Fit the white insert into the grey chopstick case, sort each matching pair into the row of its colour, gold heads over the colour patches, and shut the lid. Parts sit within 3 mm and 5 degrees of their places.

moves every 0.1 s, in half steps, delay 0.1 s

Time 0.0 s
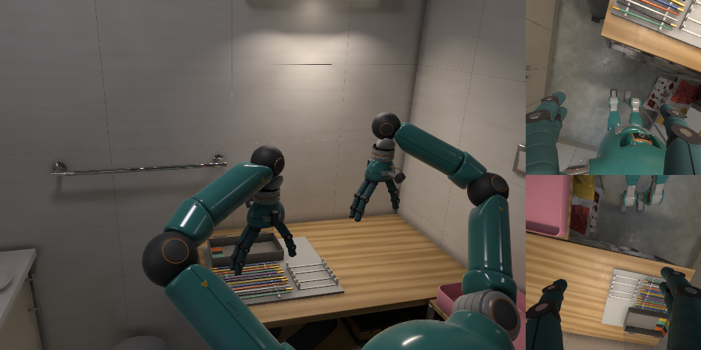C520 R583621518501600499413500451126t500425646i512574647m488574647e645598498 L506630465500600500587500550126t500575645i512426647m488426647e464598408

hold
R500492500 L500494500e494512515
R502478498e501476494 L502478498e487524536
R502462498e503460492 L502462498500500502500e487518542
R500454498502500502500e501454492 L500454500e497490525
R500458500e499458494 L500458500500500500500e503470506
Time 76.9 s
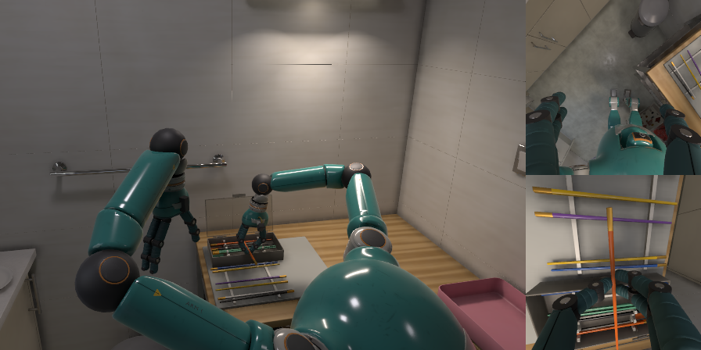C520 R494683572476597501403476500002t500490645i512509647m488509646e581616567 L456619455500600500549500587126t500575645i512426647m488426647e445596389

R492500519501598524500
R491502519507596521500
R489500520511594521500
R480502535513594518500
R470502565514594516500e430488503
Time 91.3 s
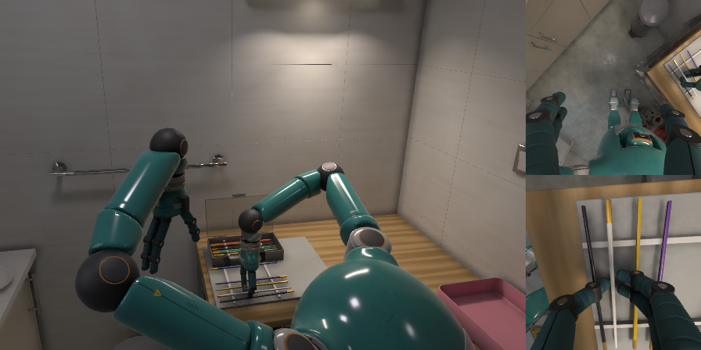C520 R496697531500600500477500597008t500487646i512512647m488512647e557616566 L456619455500600500549500587126t500575645i512426647m488426647e445596389

R499484504
R502474500
R517478492
R534490485500498500500
R542500482
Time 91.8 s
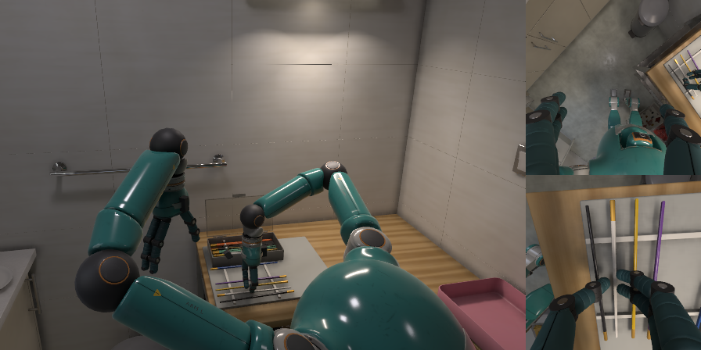C520 R499693529500600500476500597008t500487646i512512647m488512647e561615566 L456619455500600500549500587126t500575645i512426647m488426647e445596389

R540504483500498500500
R530504486500498500500e518494500
R519504491500498500500
R510508497
R504516499
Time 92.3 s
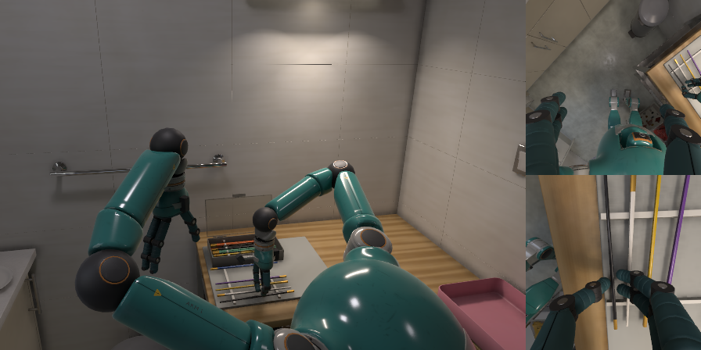C520 R506694527500600500474500597008t500487646i512512647m488512647e566614567 L456619455500600500549500587126t500575645i512426647m488426647e445596389

R500516500
R500514500
R500508500
hold
hold
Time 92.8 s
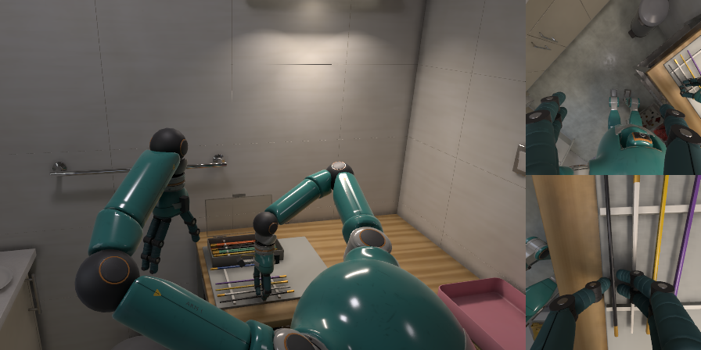C520 R507697527500600500474500597008t500487646i512512647m488512647e565615567 L456619455500600500549500587126t500575645i512426647m488426647e445596389

Rt500504500i500496500m500495500
Rt500505500i500495500m500494500
Rt500505500i500495500m500494500
Rt500501500i500499500m500498499
Rt500504498i500497499m500496498
Rt500506497i500496498m500495497
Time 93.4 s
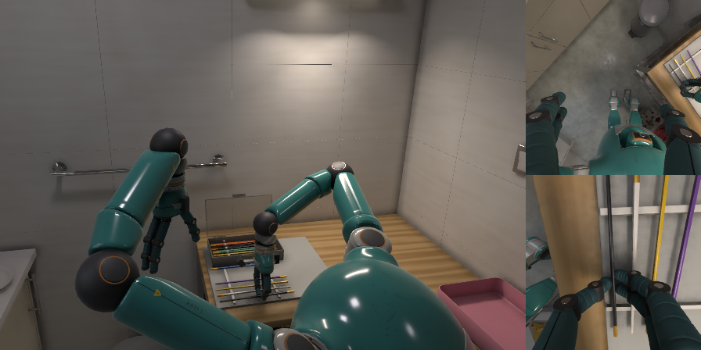C520 R507697527500600500474500597003t500489646i512509647m488509647e565615567 L456619455500600500549500587126t500575645i512426647m488426647e445596389

R500498500
R500478500t500507497i500495498m500494498
R498456502500496500500
R494436515500478500500
R492432531498456500500
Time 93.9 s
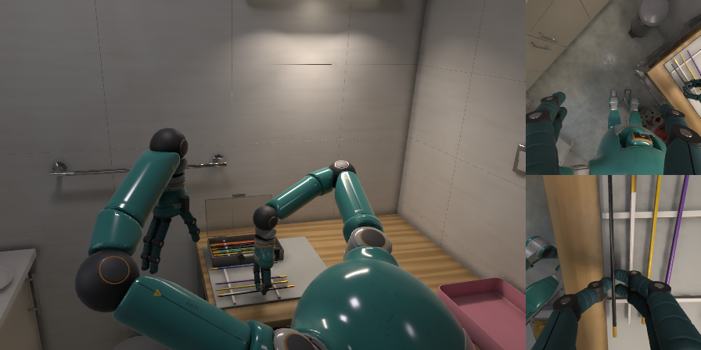C520 R506689528500600500468500595002t500490646i512509647m488508647e568613567 L456619455500600500549500587126t500575645i512426647m488426647e445596389

R486454548498432498500
R482484561498414498500e510502501
R481498567497402496500e500504502
R479500569497398496500e494506503
R479502571499396496500e486508502
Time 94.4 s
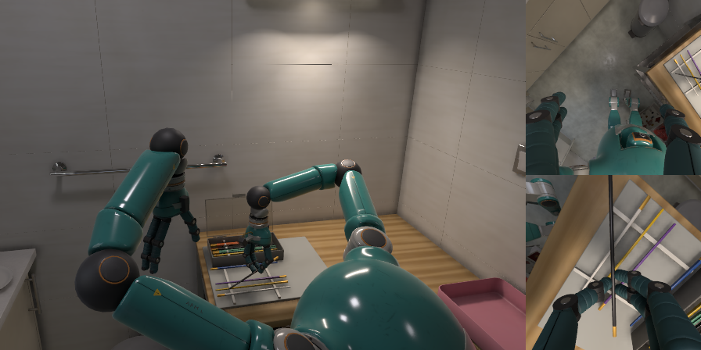C520 R501683543504600497411504545002t500490646i512509647m488508647e570614567 L456619455500600500549500587126t500575645i512426647m488426647e445596389

R479502571499394496500e484508502
R479500571501392496500e482508502
R477498572502390498500e482504500
R479500571503392496500
R479500571503392496500
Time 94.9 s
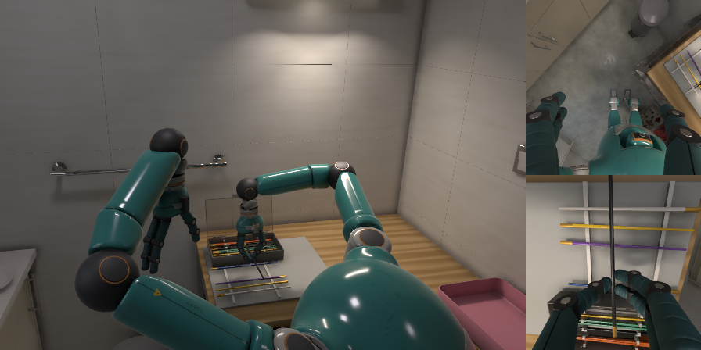C520 R496683563508600503413508451002t500490646i512509647m488508647e565616567 L456619455500600500549500587126t500575645i512426647m488426647e445596389

R480500573506392497500
R478500576506392497500
R475500586506396497500e488504500
R473500598506402499500
R475500596506418499500
